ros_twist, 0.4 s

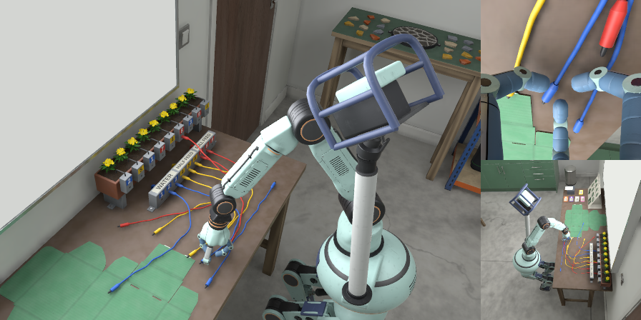R 349 277 12, 5 13 -99, -93 36 0, 27, tips 0 -22 132, 19 11 133, -19 10 132. Base. Camera -55 1090 1228, 29 -70 -65, -89 -44 8

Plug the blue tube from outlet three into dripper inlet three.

twist: {linear: {x: -0.001, y: 0.004, z: -0.021}, angular: {x: 0.00, y: 0.00, z: 0.00}}
gripper: {position: 0.028}
thumb: {thumb_x: 0.000, thumb_y: 0.000, thumb_z: 0.000}
index: {index_x: 0.000, index_y: 0.000, index_z: 0.000}
middle: {middle_x: 0.000, middle_y: 0.000, middle_z: 0.000}
cmd_vel: {linear: {x: 0.000, y: 0.000}, angular: {z: 0.000}}
